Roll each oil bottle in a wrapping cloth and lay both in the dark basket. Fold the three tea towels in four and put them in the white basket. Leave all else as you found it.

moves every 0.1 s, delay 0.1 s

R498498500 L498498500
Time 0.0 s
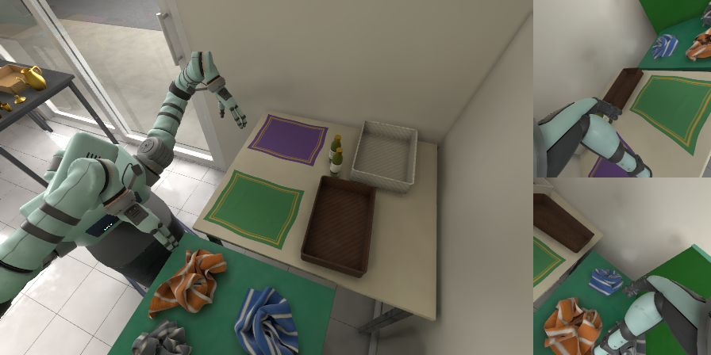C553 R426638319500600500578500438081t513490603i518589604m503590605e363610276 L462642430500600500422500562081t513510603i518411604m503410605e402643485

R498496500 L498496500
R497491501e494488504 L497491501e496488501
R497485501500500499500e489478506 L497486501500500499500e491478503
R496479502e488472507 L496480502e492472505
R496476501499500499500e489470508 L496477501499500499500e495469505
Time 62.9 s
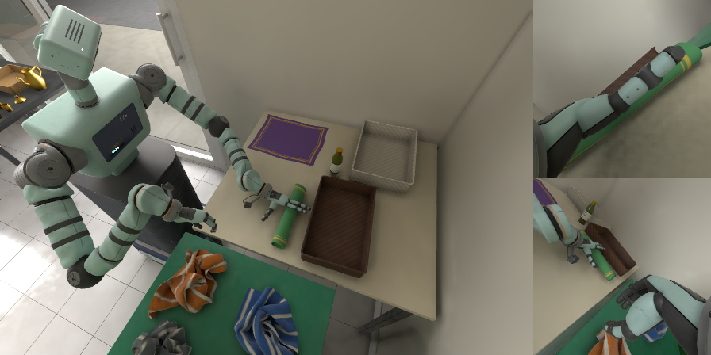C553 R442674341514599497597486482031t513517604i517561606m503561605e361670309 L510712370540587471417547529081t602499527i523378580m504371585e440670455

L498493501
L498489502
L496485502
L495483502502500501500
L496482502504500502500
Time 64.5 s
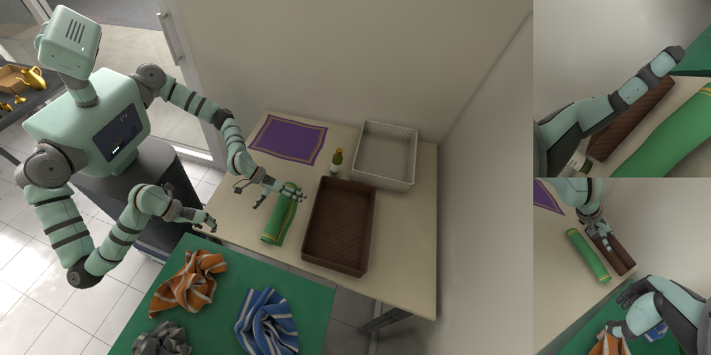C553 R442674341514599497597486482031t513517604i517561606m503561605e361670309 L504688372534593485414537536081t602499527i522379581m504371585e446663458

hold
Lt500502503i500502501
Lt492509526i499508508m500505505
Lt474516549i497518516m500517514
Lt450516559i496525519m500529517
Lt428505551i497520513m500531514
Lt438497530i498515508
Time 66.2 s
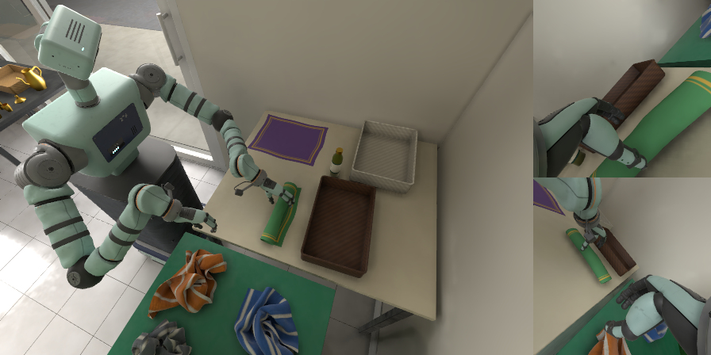C553 R442674341514599497597486482031t513517604i517561606m503561605e361670309 L502695373526596489411528537065t513499606i518423605m504422605e445664457

L499507501501500502500t500502499i500498500
L500507501t500504498
L499506501t500493500i500506500m500503500
L499505501t500500499i500499500m500500501e501498499
L499505501t500501500m500499500
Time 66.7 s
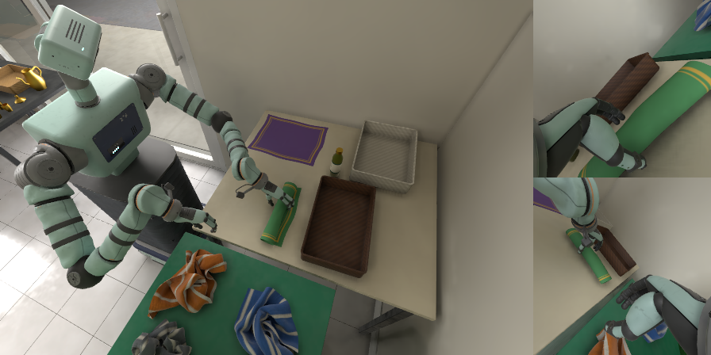C553 R442674341514599497597486482031t513517604i517561606m503561605e361670309 L502700373523597490411525538058t513496605i518427606m504424605e444664456

L500503501
hold
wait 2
Lt500496500i500504500m500505500
hold
Lt500496500i500504500m500505500
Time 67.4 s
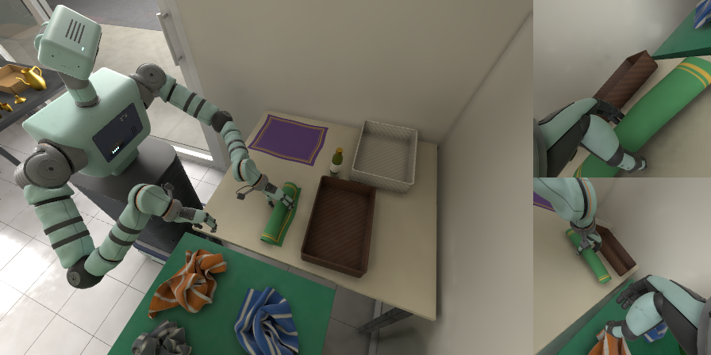C553 R442674341514599497597486482031t513517604i517561606m503561605e361670309 L502701373523597490411525538062t513498605i518424605m504423605e445664456

Lt500496500i500504500m500505500
Lt500496500i500504500m500505500
Lt500496500i500505500m500505500
Lt500496500i500505500m500505500
Lt500496500i500505500m500505500
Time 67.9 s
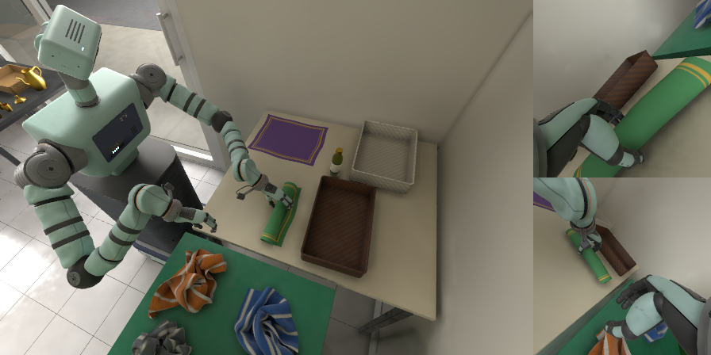C553 R442674341514599497597486482031t513517604i517561606m503561605e361670309 L502701373523597490411525538049t513492605i518430605m504431605e445664456

Lt500496500i500505500m500505500
Lt500496500i500505500m500505500
Lt500496500i500505500m500505500
Li500506500m500505500
Lt500495500i500506500m500506500
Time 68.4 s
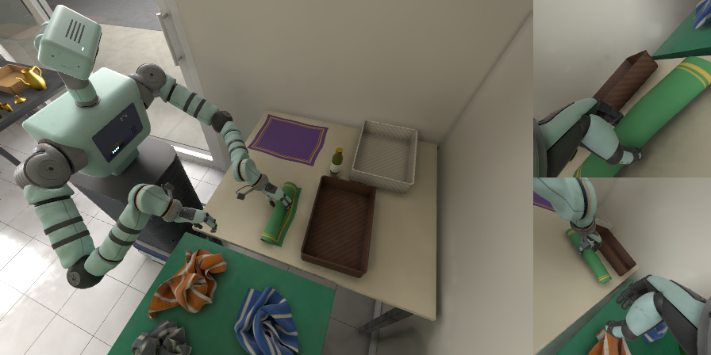C553 R442674341514599497597486482031t513517604i517561606m503561605e361670309 L502701373523597490411525538040t513489605i518437606m504437606e445664456

Lt500499500i500507500
Li500508499m500507499
Lt500494500i500505499m500503499
Lt501486498i500508497m500504498
Lt501479497i499511497m500505498
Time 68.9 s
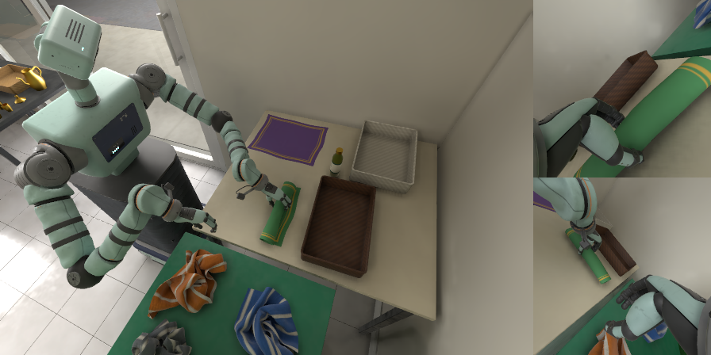C553 R442674341514599497597486482031t513517604i517561606m503561605e361670309 L502701373523597490411525538039t513493605i518441606m504441606e445664456

L499499501t501479497i499512497
hold
Lm500506498
hold
hold
hold
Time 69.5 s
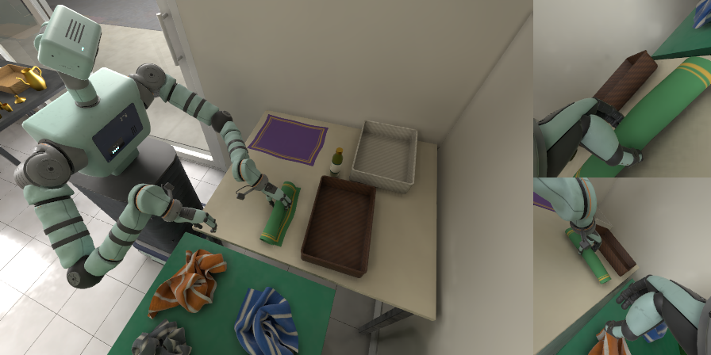C553 R442674341514599497597486482031t513517604i517561606m503561605e361670309 L502701373523597490411525538038t513491605i518440606m504440605e445664456

hold
hold
L499498502
hold
hold
hold
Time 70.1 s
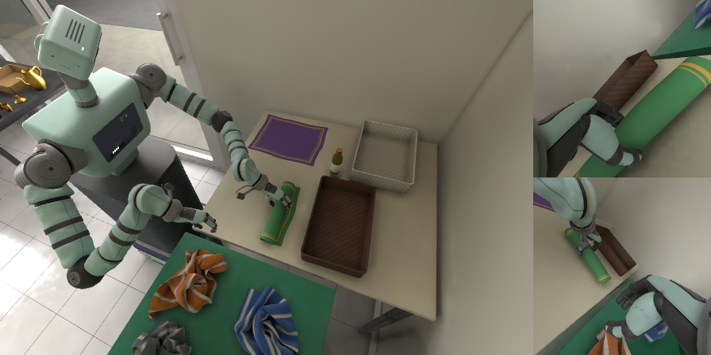C553 R442674341514599497597486482031t513517604i517561606m503561605e361670309 L502701373523597490411525538038t512491605i518441606m504440605e445664457

hold
L497497501
L495496502
L492496504
L488497505
L485497506
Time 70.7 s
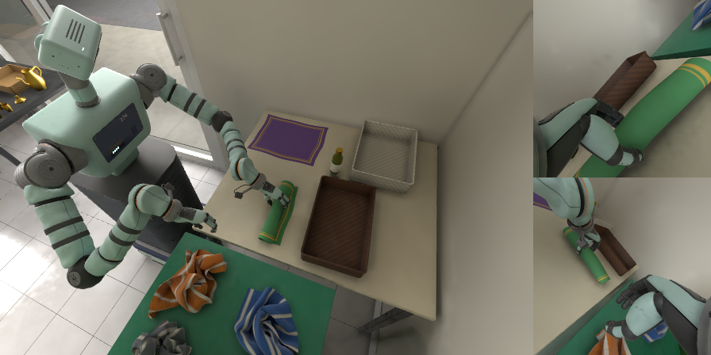C553 R442674341514599497597486482031t513517604i517561606m503561605e361670309 L500701374523597490411525538038t512491605i517441606m504440605e444665458

L483497507
L482498508
L483498508
L485497507
L487498505
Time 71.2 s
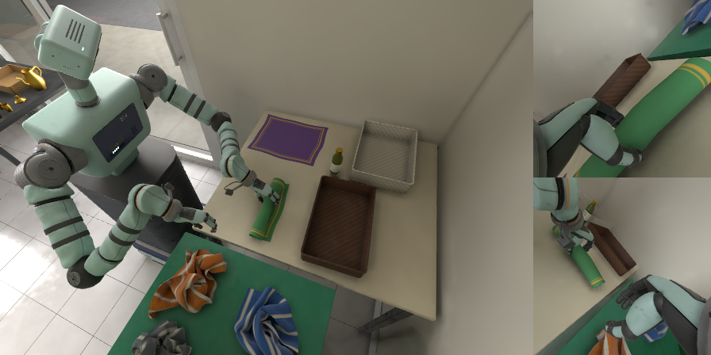C553 R442674341514599497597486482031t513517604i517561606m503561605e361670309 L491701378523597490411525538038t512491605i517441606m504440605e441670463

L491499504e500501502
L494501503
hold
hold
hold
hold
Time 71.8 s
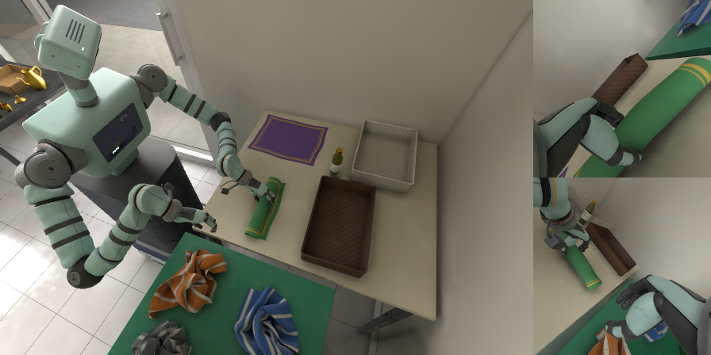C553 R442674341514599497597486482031t513517604i517561606m503561605e361670309 L488701379523597490411525538038t512491605i517441606m504440605e440672465

L499499500
Lt501484498i500507498m500502499
Lt501496500i500494500m500492500
Lt500506500i500484500m500485500
Lt500509500i500483500m500484500
Lt500510500
Lt500505500i500495500m500496500
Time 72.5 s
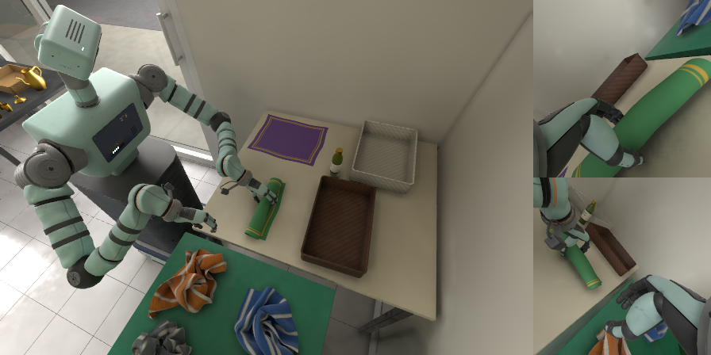C553 R442674341514599497597486482031t513517604i517561606m503561605e361670309 L488701379523597490411525538058t512496605i518425606m504425605e440672465

Li500499500
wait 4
L499498501500500501500
hold
hold
hold
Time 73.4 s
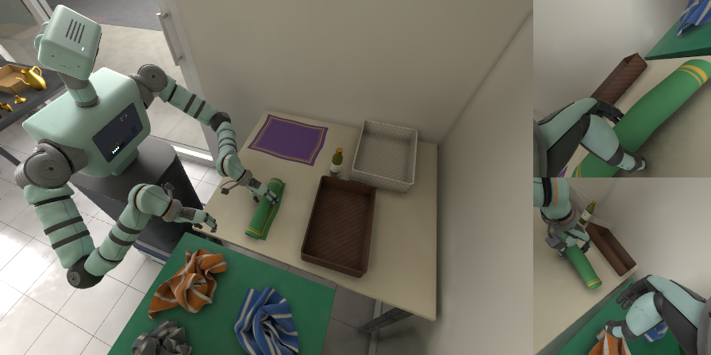C553 R442674341514599497597486482031t513517604i517561606m503561605e361670309 L488701379522597490410524538064t512499605i518422606m504423605e440672465

hold
L499495501499499499500
L498491501497499497500
L498485502497500496500
L498480502497500496500
L497477502496500497500
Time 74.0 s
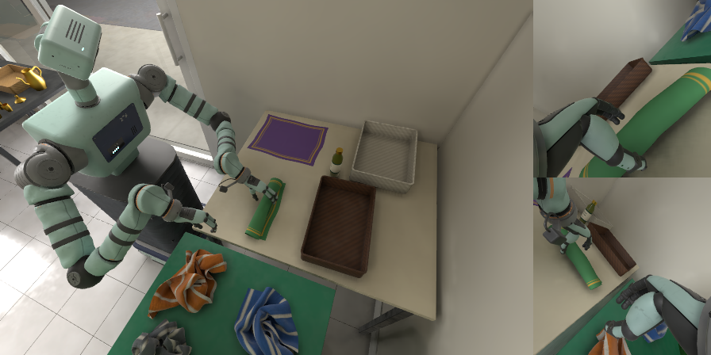C553 R442674341514599497597486482031t513517604i517561606m503561605e361670309 L487697379526596487411529536064t512499605i518422606m504423605e440672466

L497476502496500497500
L498482501497500498500e504496502
L499492501499500499500
hold
hold
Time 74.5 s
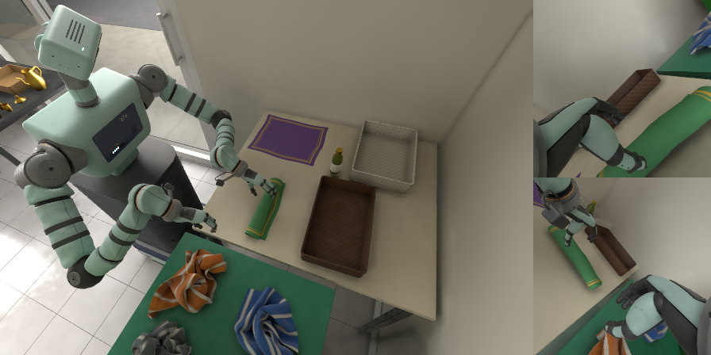C553 R442674341514599497597486482031t513517604i517561606m503561605e361670309 L487689380529594483412534535064t512499605i518422606m504423605e441671468

Lt506506500i500496500m500495500
Lt506507500i500493499m500491500
Lt506513497i501491498m500491499
Lt506514496i502491498m500491499
Lt505514494i502491497m500491498
Lt505511496i502492497m500491498
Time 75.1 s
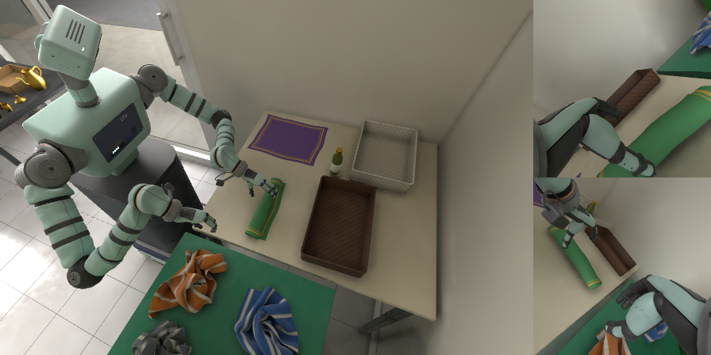C553 R442674341514599497597486482031t513517604i517561606m503561605e361670309 L487689379529594483412534535081t520511603i519413604m503413605e441671468

Lt504508496i501493497m500491498
Lt502507496i501492496m500491497
Lt506507496i500492496m500491497
Lt506506495i500493496m500491496
Lt506504496i500493496m500491496
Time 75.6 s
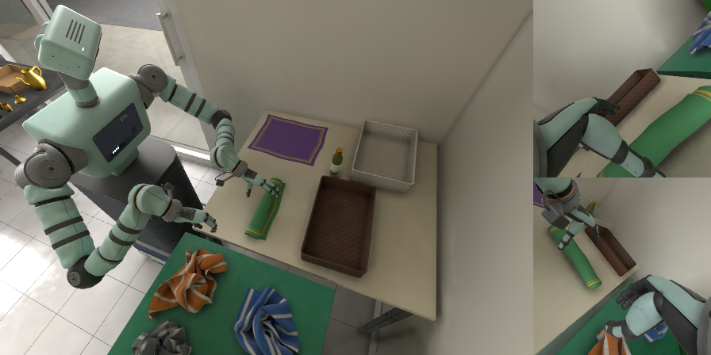C553 R442674341514599497597486482031t513517604i517561606m503561605e361670309 L487689379529594483412534535081t526523597i521401599m503399601e441671468

Lt505504496i501494496m500492496
L497500501t502502498i501495496m500492495
L491509504498500498500t502501499i501496497m500493496
L484518508496500497500t502500500i500495496
L482521510496500497500t502500500i500495496m501497499
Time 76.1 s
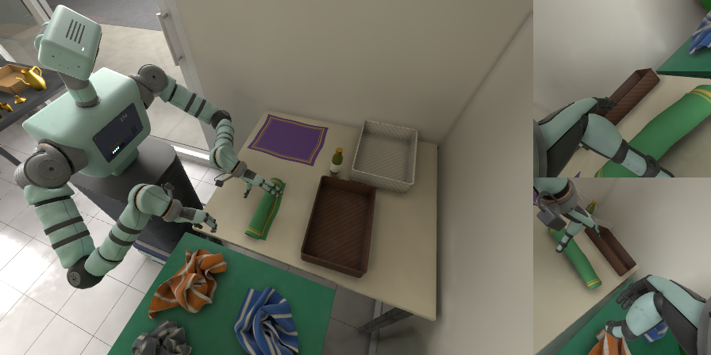C553 R442674341514599497597486482031t513517604i517561606m503561605e361670309 L485691380530594482413535534081t534527593i521392593m503386595e440673469

L483520509496500496500t502500500i500496497m501497499
L485519508496500496500t505500498i501496496m500497498
L488517506496499497500t507500498m500497498e491507511
L492514505496499497500i500497497m500497498
L494515504497500497500i500497497
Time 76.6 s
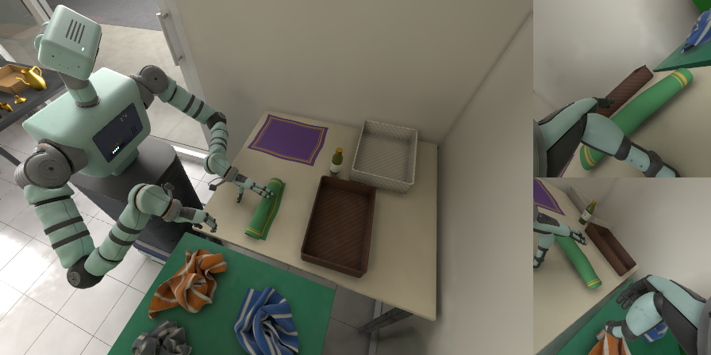C553 R442674342514599497597486482031t513517604i517561606m503561605e361670309 L477702384536590474415543531081t540527592i522386589m504381592e433680477

L496518501498500497500t502499500m500498499
L498520499t502500500i500497497m500498499
L499520499t502499500m500498499
L500518499t502499500i500498497m500498498
L501515498t502499499i501498497m500498498
